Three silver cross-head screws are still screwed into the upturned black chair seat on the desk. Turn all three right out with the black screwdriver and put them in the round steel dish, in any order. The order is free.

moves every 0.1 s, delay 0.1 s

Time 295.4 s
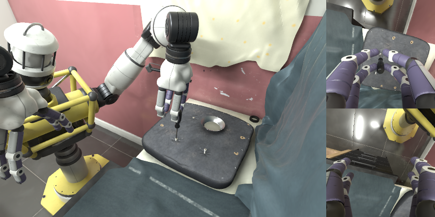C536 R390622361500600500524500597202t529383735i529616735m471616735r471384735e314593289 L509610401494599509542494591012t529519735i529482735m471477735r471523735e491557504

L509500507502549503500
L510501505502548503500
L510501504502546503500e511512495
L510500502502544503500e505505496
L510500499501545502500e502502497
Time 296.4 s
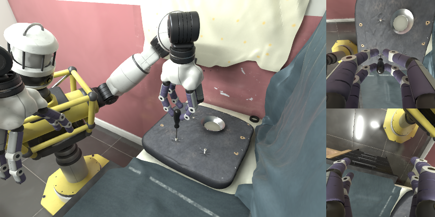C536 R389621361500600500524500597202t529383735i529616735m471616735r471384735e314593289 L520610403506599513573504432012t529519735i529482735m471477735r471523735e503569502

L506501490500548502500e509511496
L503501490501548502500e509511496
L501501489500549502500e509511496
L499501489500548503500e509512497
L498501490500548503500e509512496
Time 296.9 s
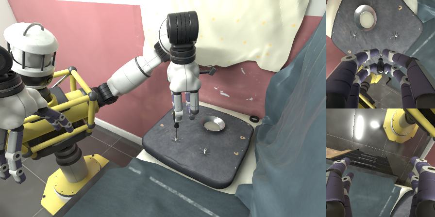C536 R389621361500600500524500597202t529383735i529616735m471616735r471384735e314593289 L522610397509599506488507401012t529519735i529482735m471477735r471523735e508576499

L496501490500549503500e508512496
L493501491500548503500e507511496
L492501492500549503500e507510495
L491501494501549503500e505508496
L490501496501548503500e503505497
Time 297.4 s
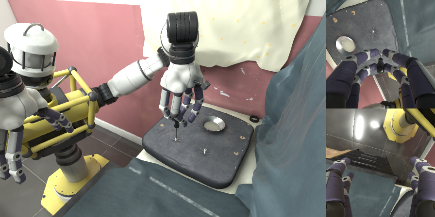C536 R390622361500600500524500597202t529383735i529616735m471616735r471384735e314593289 L520610392506600500418505443012t529519735i529482735m471477735r471523735e511581497

L489501497500549504500e502503499
L490500500500548504500e501501500
L490500502500548503500e500499501
L490500504501548503500e498496502
L490500505501547503500e496494503
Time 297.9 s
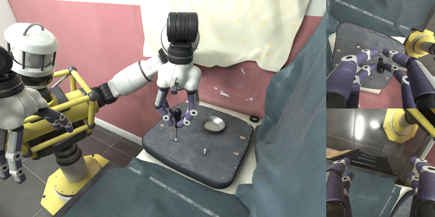C536 R390622361500600500524500597202t529383735i529616735m471616735r471384735e314593289 L514611391499600499405499531012t529519735i529482735m471477735r471523735e512582497

L492501505501539503500e496494503
L495501505501528503500e496495503
L500503501500506501500e497495504
L503504497500483499500
L506504495500464498500e495492505
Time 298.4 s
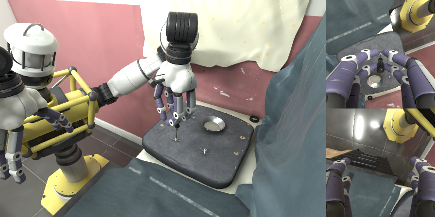C536 R389622361500600500524500597202t529383735i529616735m471616735r471384735e314593289 L510611394495600501439496579012t529519735i529482735m471477735r471523735e510579498

L509504493499453498500e492489507
L511504495499448497500e491488508
L513504497498446496500e492488509
L513504500498447496500e492488510
L513503502498447497500e491489510
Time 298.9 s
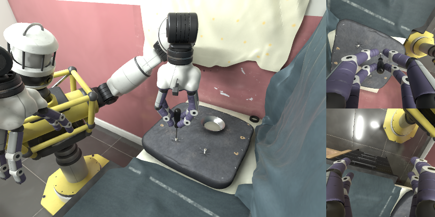C536 R389622361500600500524500597202t529383735i529616735m471616735r471384735e314593289 L515611391501600500400501509012t529519735i529482735m471477735r471523735e505572500

L512503503498447496500e489487509
L511503506498448496500e489487509
L509503508498448495500e488486509
L508503509498447495500e487485508
L506503510499449495500e486485506
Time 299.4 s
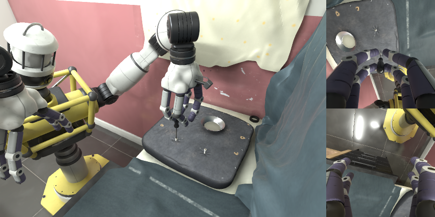C536 R389622361500600500524500597202t529383735i529616735m471616735r471384735e314593289 L521611394507600502438506421012t529519735i529482735m471477735r471523735e498564502

L504503512499448496500e484485505
L502503512499448496500e484485504
L499503511500447495500e482484502
L497503511500448495500e481483501
L495503510500448495500e480484500
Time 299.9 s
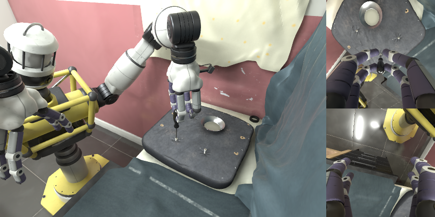C536 R389621361500600500524500597202t529383735i529616735m471616735r471384735e314593289 L522610401508599510539506408012t529519735i529482735m471477735r471523735e488554504

L494503509500447495500e479484499
L492503507500448496500e478484497
L490504505501450496500e478484495
L490504504501452496500e481487495
L491504501501453496500e489493496
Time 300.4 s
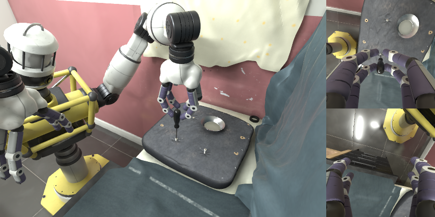C536 R389621361500600500524500597202t529383735i529616735m471616735r471384735e314593289 L517610405502599514598501479012t529519735i529482735m471477735r471523735e477546503

L491504499501454497500e496498497
L491504498501454497500e500500498
L491504496500454497500e502501498
L492504494500453497500e502501499
L494504493500454498500e502501497
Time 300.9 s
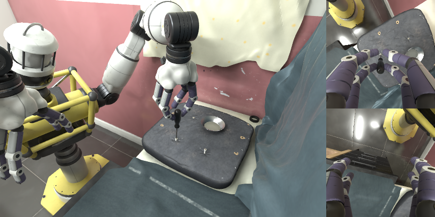C536 R389622361500600500524500597202t529383735i529616735m471616735r471384735e314593289 L511610403497599512579495561012t529519735i529482735m471477735r471523735e475545503

L495504492500454498500e502502498
L496504492500457498500e507505499
L498504493500464499500e516510501
L499504495500475500500e519512502
L500504498500488501500e513508501
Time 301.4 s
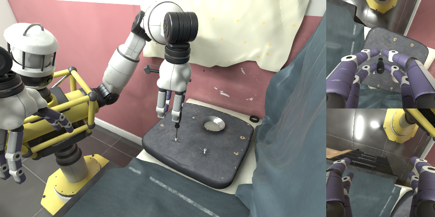C536 R389621361500600500524500597202t529383735i529616735m471616735r471384735e314593289 L509610399494600508520493598012t529519735i529482735m471477735r471523735e477547503

Le506504500
L501504500
hold
L501503501501504501500e511508499
L501501503501515502500e528521500
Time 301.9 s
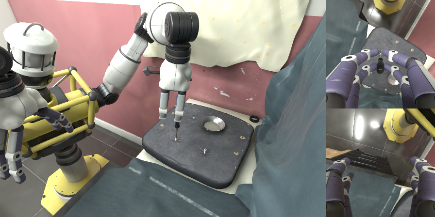C536 R389622361500600500524500597202t529383735i529616735m471616735r471384735e314593289 L509610399494600507510494599012t529519735i529482735m471477735r471523735e480548504

L503500506501528503500e535528500
L505499509501541504500e529526498
L506499510501548504500e521520497
L508500509502549503500e517516496
L509500507502549503500e515515495
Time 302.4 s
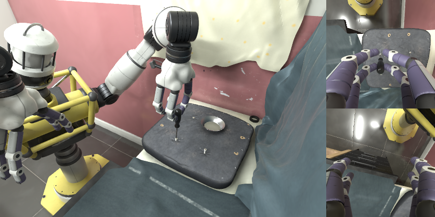C536 R390622361500600500524500597202t529383735i529616735m471616735r471384735e314593289 L511610403496599512572495569012t529519735i529482735m471477735r471523735e495561504

L510500504502547503500
L511501502502547503500e510511494
L510501501502544503500e504505497
L510500500501545502500e502502498
L511501498501545502500e503503499
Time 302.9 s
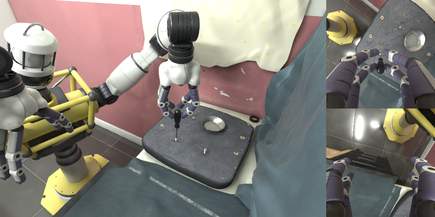C536 R389621361500600500524500597202t529383735i529616735m471616735r471384735e314593289 L516609405501599515599500487012t529519735i529482735m471477735r471523735e500566503

L510501496501545502500e504505498
L508500494501545502500e505507498
L507501492500547502500e507509498
L506501491500548502500e508509498
L505501491500548502500e509510497
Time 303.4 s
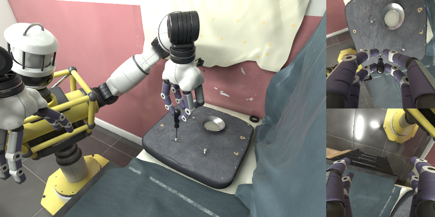C536 R390622361500600500524500597202t529383735i529616735m471616735r471384735e314593289 L521610402507599512560505420012t529519735i529482735m471477735r471523735e503570501

L503501490500547502500e509511496
L501501489500548503500e509512495
L499501489500548503500e509512495
L497501489500549503500e509512495
L494501491500549503500e508511496
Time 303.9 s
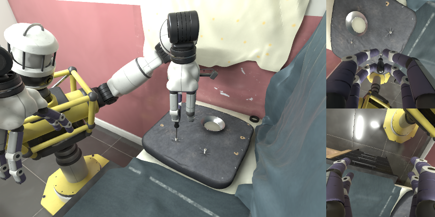C536 R390622361500600500524500597202t529383735i529616735m471616735r471384735e314593289 L522610396509600505472507404012t529519735i529482735m471477735r471523735e508576499

L493501492500548503500e507510496
L492501493500548503500e506509496
L490501494500549503500e505507496
L489501496501548503500e503505497
L489500499501548503500e501502499
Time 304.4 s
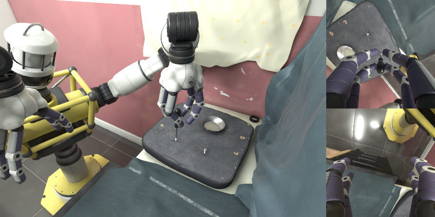C536 R390622361500600500524500597202t529383735i529616735m471616735r471384735e314593289 L518610391504600499406504466012t529519735i529482735m471477735r471523735e512581497

L489500500501548504500e500501500
L490500502500548504500e499498502
L490500504500548504500e497495503
L492500506501544503500e496494504
L494501505501535502500e496494503
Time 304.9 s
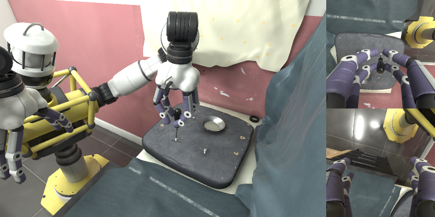C536 R389622361500600500524500597202t529383735i529616735m471616735r471384735e314593289 L511610393496600500421497562012t529519735i529482735m471477735r471523735e511580497

L496502503500521502500e497495503
L501503500500496500500e497495504
L505504497500474499500e496494504
L507504494500458498500e494491505
L510504494499450497500e492489507
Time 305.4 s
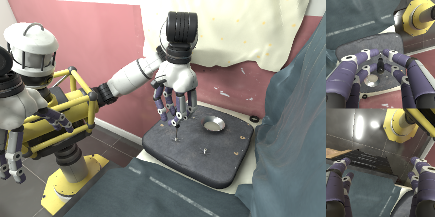C536 R389622361500600500524500597202t529383735i529616735m471616735r471384735e314593289 L511611393496600501422497563012t529519735i529482735m471477735r471523735e508576499

L512504496499448497500e492489508
L513504498498448497500e492488509
L513503500498448496500e491488510
L511503503498448496500e490488509
L511503504498448496500e489487509
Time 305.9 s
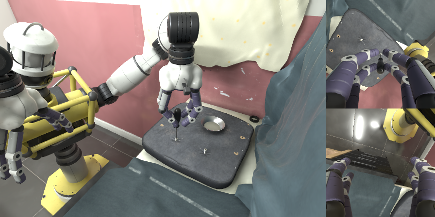C536 R389622361500600500524500597202t529383735i529616735m471616735r471384735e314593289 L517611391503600500402502480012t529519735i529482735m471477735r471523735e503570501

L510503507498448496500e488486508
L509503509498448495500e488486509
L507503510499448495500e487486507
L505503511499447495500e485484505
L503503511499447495500e484484505
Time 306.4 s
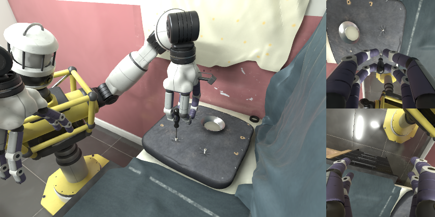C536 R389622361500600500524500597202t529383735i529616735m471616735r471384735e314593289 L522610395508600504461507408012t529519735i529482735m471477735r471523735e496562503

L501503512499447495500e483484504
L498503511500448496500e482484502
L497503511500448496500e480484501
L495503509500449495500e479484499
L492503508500449495500e479484498
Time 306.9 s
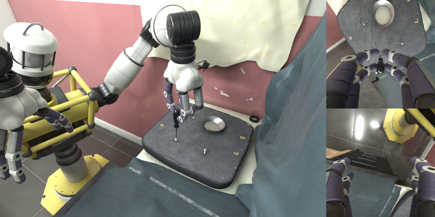C536 R389622361500600500524500597202t529383735i529616735m471616735r471384735e314593289 L521610402507599511556505417012t529519735i529482735m471477735r471523735e487553504

L491503506501450496500e478484497
L491503505501452496500e479485495
L491504503501454496500e484490496
L491504501500454497500e493496497
L491504499500454497500e499499499
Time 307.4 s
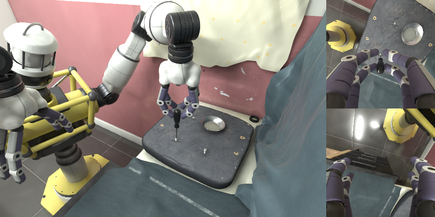C536 R389622361500600500524500597202t529383735i529616735m471616735r471384735e314593289 L515610405501599514600499502012t529519735i529482735m471477735r471523735e476545503

L491504497501454497500e501500498
L491504495501453497500e502501497
L493504494501454498500e502502498
L494504493500455498500e502502498
L495504492500454498500e502502499
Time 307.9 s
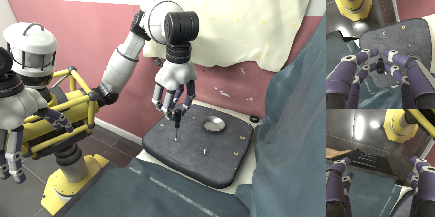C536 R389622361500600500524500597202t529383735i529616735m471616735r471384735e314593289 L510610402495599511563494578012t529519735i529482735m471477735r471523735e475545503

L496504492500460498500e509506500
L498504493500467499500e518512502
L500504496500478500500e518512502
L501504498
hold
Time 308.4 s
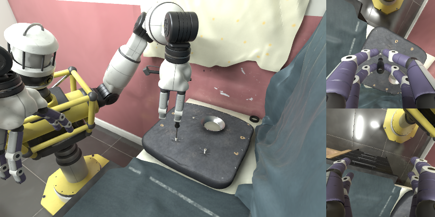C536 R390622361500600500524500597202t529383735i529616735m471616735r471384735e314593289 L509610399494600507511493599012t529519735i529482735m471477735r471523735e479548503

hold
L501502503501511502500e521516501
L501500505501524502500e537529501
L505500508501537503500e535529499
L505499510501546504500e525521497
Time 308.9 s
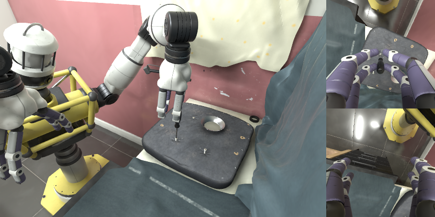C536 R390622361500600500524500597202t529383735i529616735m471616735r471384735e314593289 L509610400495599509534494594012t529519735i529482735m471477735r471523735e490557504

L507499509502550504500e519517496
L509500508502550504500e516515494
L510501505502548504500e514515494
L511501503502545503500e511513494
L510501502501544502500e506507496
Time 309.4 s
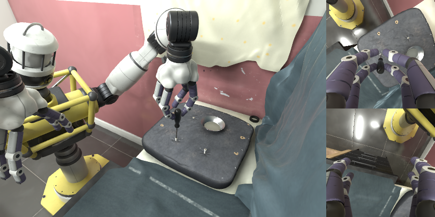C536 R390622361500600500524500597202t529383735i529616735m471616735r471384735e314593289 L513609404498599514593497536012t529519735i529482735m471477735r471523735e498564503

L510500500501545502500e502502498
L510500499501545502500e502501498
L510500496501545502500e503503497
L509501495501546502500e505506497
L508501493501547502500e507509497
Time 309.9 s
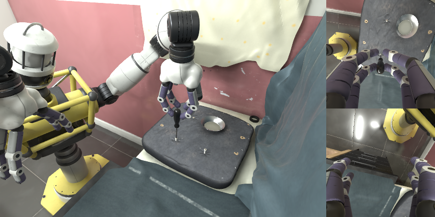C536 R389621361500600500524500597202t529383735i529616735m471616735r471384735e314593289 L519609404504599514588503453012t529519735i529482735m471477735r471523735e501567502

L507501492500547502500e508509497
L505501490500549502500e509511497
L503501490500548502500e510512496
L502501489500549503500e509511496
L500501489500549503500
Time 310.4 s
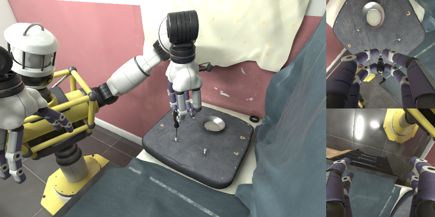C536 R390622361500600500524500597202t529383735i529616735m471616735r471384735e314593289 L522610398509599507507507400012t529519735i529482735m471477735r471523735e507574500

L497501489500548503500
L496502490500548503500e508511495
L494501491501548503500e506510496
L492501492500548503500e506509496
L491502494500549503500e506509497
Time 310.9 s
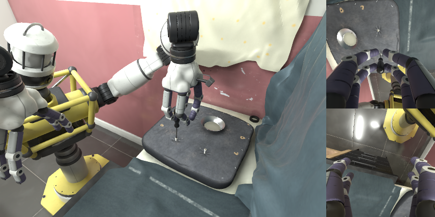C536 R390622361500600500524500597202t529383735i529616735m471616735r471384735e314593289 L521610393507600501430506428012t529519735i529482735m471477735r471523735e510579497

L490500496500549503500e504506498
L489500498500548503500e502503499
L489500500501549504500e500500500
L490500502501547504500e499498500
L490500503501546503500e498497501
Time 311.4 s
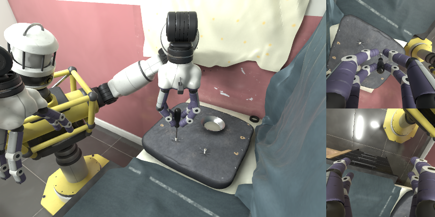C536 R390622361500600500524500597202t529383735i529616735m471616735r471384735e314593289 L515610391500600499401501515012t529519735i529482735m471477736r471523735e512582496

L491500505500546503500e496494503
L493501505500540503500e496494504
L495501505501529503500e497495503
L499503501501506501500e496494504
L502504497500483499500
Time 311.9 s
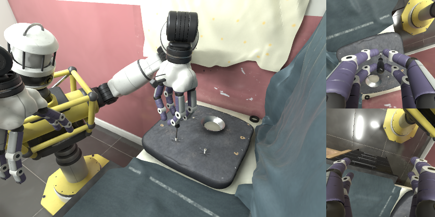C536 R389621361500600500524500597202t529383735i529616735m471616735r471384735e313593289 L510610394495600502440495580012t529519735i529482735m471477735r471523735e510578498

L507504495500464498500
L510504494499453497500e493490506
L511504495499447497500e491487509
L512504497498447497500e491487509
L513504500498447496500e491488509
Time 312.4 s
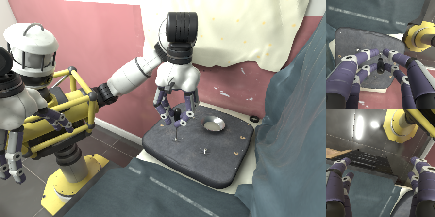C536 R389621361500600500524500597202t529383735i529616735m471616735r471384735e314593289 L514610391500600500402500517012t529519735i529482735m471477735r471523735e505572500

L512503502498448496500e491488509
L512503503498447496500e490487509
L511503506498447496500e489487509
L510503508498447496500e487486508
L508503509499448495500e486486508
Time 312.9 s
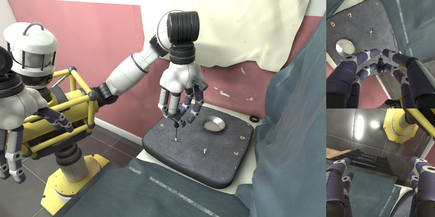C536 R389622361500600500524500597202t529383735i529616735m471616735r471384735e314593289 L520610393506600501424505435012t529519735i529482735m471477735r471523735e500566502

L506503511499449495500e486485506
L503503512499448495500e485484506
L502503512499448495500e484484505
L499503511500448495500e482484502
L497503511500449495500e481485501
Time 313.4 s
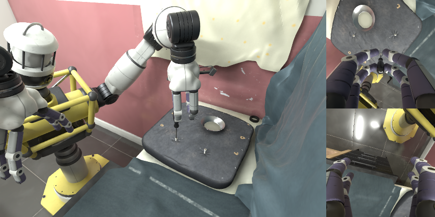C536 R389622361500600500524500597202t529383735i529616735m471616735r471384735e314593289 L522610400508599508522506403012t529519735i529482735m471477735r471523735e489555504

L495503510500449496500e480484500
L493503509500448496500e479484498
L492503507500448496500e478484497
L491504505501449496500e478484495
L490504503501453496500e482487495
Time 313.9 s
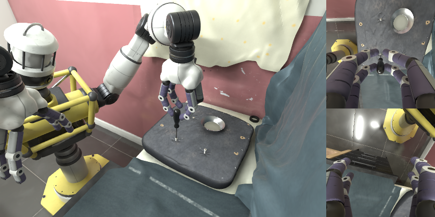C536 R389622361500600500524500597202t529383735i529616735m471616735r471384735e314593289 L518609404503599513593502463012t529519735i529482735m471477735r471523735e478547503

L490504501501453496500e490494496
L490504500501453497500e497499498
L492504498501455497500e501501498
L492504496501455497500e502501498
L492504494500454498500e502501498
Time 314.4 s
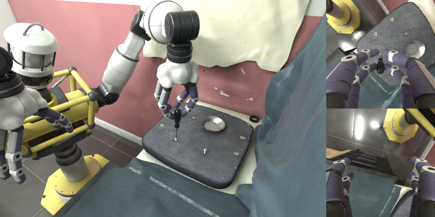C536 R389621361500600500524500597202t529383735i529616735m471616735r471384735e314593289 L512609404498599513588495547012t529519735i529482735m471477735r471523735e475545503

L493504493500453498500e502502498
L495504493500454498500e503502498
L496504492500458498500e507504499
L498504492500464499500e516510501
L499504494500475500500e519513502
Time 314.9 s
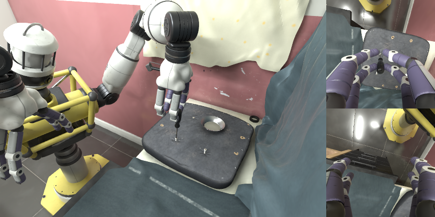C536 R389621361500600500524500597202t529383735i529616735m471616735r471384735e314593289 L509610400495599509532493595012t529519735i529482735m471477735r471523735e476545503

L500504498500488501500e512509501
Le506504500
L501504500
hold
L501503501501505501500e511508499
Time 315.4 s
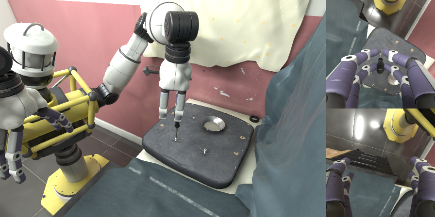C536 R389621361500600500524500597202t529383735i529616735m471616735r471384735e314593289 L509610399494600507509494599012t529519735i529482735m471477735r471523735e480548504

L501501503501516502500e528521500
L503500507501528503500e535529500
L505499509501541503500e530526498
L506499510501548504500e522520497
L508499509502550504500e517516495
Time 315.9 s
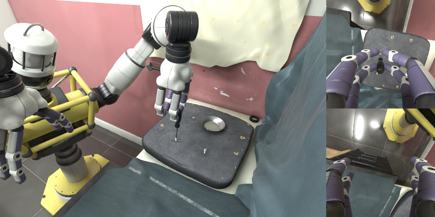C536 R390622361500600500524500597202t529383735i529616735m471616735r471384735e314593289 L510609401495599510549494587012t529519735i529482735m471477735r471523735e491558504

L510501507502550504500e515515494
L510501504502548503500
L510500503502545502500e510510495
L510500501501544502500e504504497
L510501499501544502500e501501498
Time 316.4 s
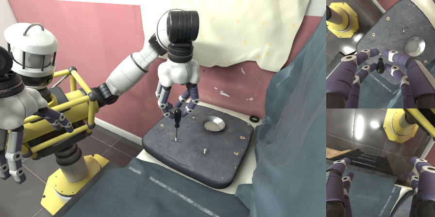C536 R390621361500600500524500597202t529383735i529616735m471616735r471384735e314593289 L515609405500599514599498513012t529519735i529482735m471477735r471523735e500566503

L510501498501544502500e502503498
L509500496501545502500e504505498
L509501495501546502500e506507498
L508501492501548502500e507508497
L506501491500548502500e509510497
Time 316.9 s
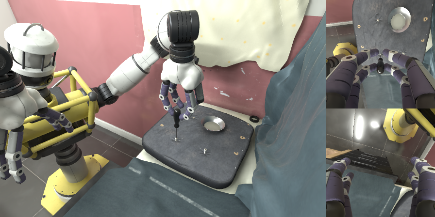C536 R389621361500600500524500597202t529383735i529616735m471616735r471384735e314593289 L520609403506599513574504433012t529519735i529482735m471477735r471523735e502568502

L505501490500548503500e509511497
L503501490500547503500
L501501489500548503500
L499501489500549502500e509512496
L497501489500549502500e507510496
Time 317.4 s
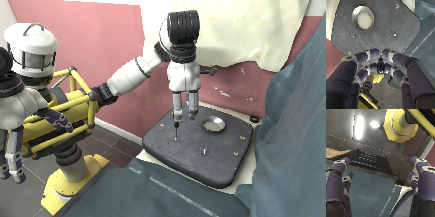C536 R389621361500600500524500597202t529383735i529616735m471616735r471384735e314593289 L522610397509599505481507402012t529519735i529482735m471477735r471523735e508576499

L494501490500549503500e507510496
L493502492501549503500e508512496
L492501493500548503500e506508496
L490501494500548503500e505507496
L490501497501548503500e503505498
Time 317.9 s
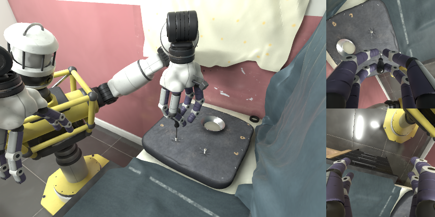C536 R389621361500600500524500597202t529383735i529616735m471616735r471384735e314593289 L519610392506600500414505449012t529519735i529482735m471477736r471523735e511580497

L489501499501549504500e501502499
L489500500501548504500e500501500
L490500502500547503500e499498502
L490500504500548503500e497495503
L492500506501543503500e496493503
